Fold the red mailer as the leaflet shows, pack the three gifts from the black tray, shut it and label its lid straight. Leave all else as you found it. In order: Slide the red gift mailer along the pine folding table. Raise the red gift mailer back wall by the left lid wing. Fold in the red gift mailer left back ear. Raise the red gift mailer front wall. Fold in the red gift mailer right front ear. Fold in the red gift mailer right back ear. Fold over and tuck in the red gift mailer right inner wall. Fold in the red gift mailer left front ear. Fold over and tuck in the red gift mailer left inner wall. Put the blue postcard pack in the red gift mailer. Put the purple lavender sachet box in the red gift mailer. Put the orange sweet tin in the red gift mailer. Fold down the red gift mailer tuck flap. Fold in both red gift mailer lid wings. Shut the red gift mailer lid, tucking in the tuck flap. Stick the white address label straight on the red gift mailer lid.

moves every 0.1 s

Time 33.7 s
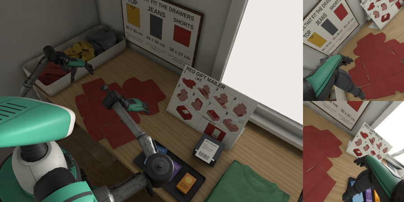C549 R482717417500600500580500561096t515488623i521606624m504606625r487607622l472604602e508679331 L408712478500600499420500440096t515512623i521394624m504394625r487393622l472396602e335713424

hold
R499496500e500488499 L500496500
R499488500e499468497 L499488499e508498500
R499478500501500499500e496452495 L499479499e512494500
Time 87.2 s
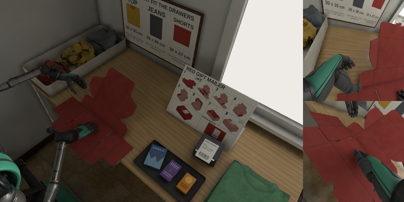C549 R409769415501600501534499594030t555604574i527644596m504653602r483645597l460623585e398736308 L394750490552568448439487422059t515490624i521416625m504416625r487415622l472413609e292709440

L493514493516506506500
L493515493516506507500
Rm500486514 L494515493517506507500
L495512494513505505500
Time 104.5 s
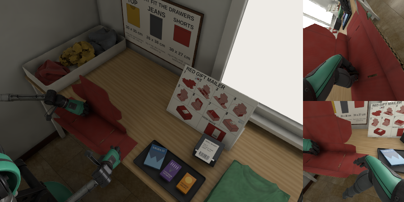C549 R445751385451577542565500576095t516493624i521600626m504605625r488603621l472601604e388737297 L404763453515590540406501533000t515462623i520451625m506450625r488449621l473443608e292711438

R497513536500494500500t500507501i500498500r500496500l500498502e531495495
R502510535501496500500t500499499i500502499r500499500l501500500e528496506
R508505534t500501500i500498500m500495500r500496500l500499501
R512500534t500498500i500498500r500497500l500499500
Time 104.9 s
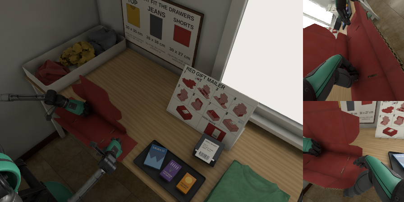C549 R446755398448576539560500580091t515494624i521598626m504602625r488600622l472601604e400735299 L404763453515590540406501533000t515462623i520451625m506450625r488449621l473443608e292711438

R512497536500500499500i500497500m500495500r500496500l500498501
R505497535i500496500m500495500r500495500l500495502
R496498534t500501500i500496500m500495500r500495500l500496502
R485499530i500496500m500495500r500495500l500496502e503499512
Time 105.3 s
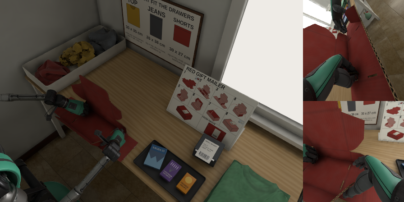C549 R448754412449577538560500580087t514492624i521594626m504595625r488594621l473593608e405735310 L404763453515590540406501533000t515462623i520451625m506450625r488449621l473443608e291711438

R476499525i500496500m500495500r500496500e504499500
R471500518t501509502i500498500m500498500e499501494
R470501511t502525503i500491501m500495500r500496500l500497501
R492500500t503536500i500484500m500492499
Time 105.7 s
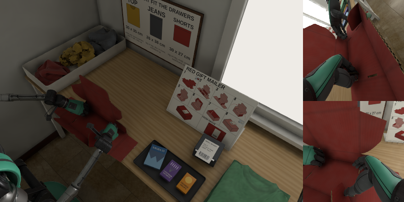C549 R437754420449577539560500580072t514502626i521588626m504590625r488589621l473591609e405735310 L404763453515590540406501533000t515462623i520451625m506450625r488449621l473443608e291711438

R523500489t503544493i500478498m500488498r500497500l500497501
R546500481499500499500t503535489i500480496m500488498r500497500l500497500
R551500479497500497500t499486500i500504500m500496501r500492500l499494500
R551501481496500495500t498467504i500517501m500506502r500498500l500500499
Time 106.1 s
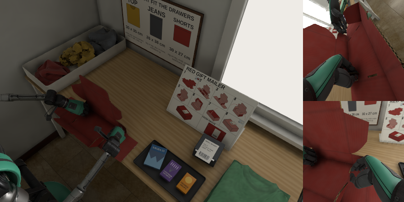C549 R451754414450578537560500580016t517541620i521567624m504577624r488584621l472585609e412732308 L404763453515590540406501533000t515462623i520451625m506450625r488449621l473443608e291711438

R550502484495500494500r500501500l500502500
R542502498496500495500i500508500
R531501517
R508502528502500502500
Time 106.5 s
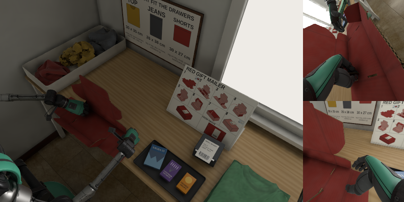C549 R468755412455583533560500580059t515510624i521584625m504584625r488585621l472587609e421727313 L404763453515590540406501533000t515462623i520451625m506450625r488449621l473443608e291711438

R484502526506501507500
R469502509506501507500
R466501488
R466500477501500501500 Lt505463479i498524486m499508495r501504498
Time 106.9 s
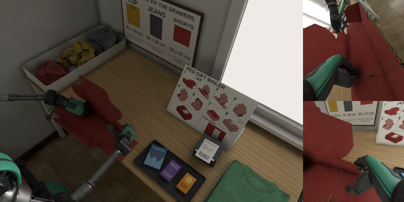C549 R459755416450577539561500579061t515509624i521585625m504584625r488585621l472587609e416730313 L404763453515590540406501533000t515462623i520451625m506450625r488449621l473443608e291711438

R463500479
R461500494
R461500511t500499500m500501500r500501500l500501500 Li498523487m501506497r500503499
R468501519t500495500i501502500m500505500r500505500l501502500
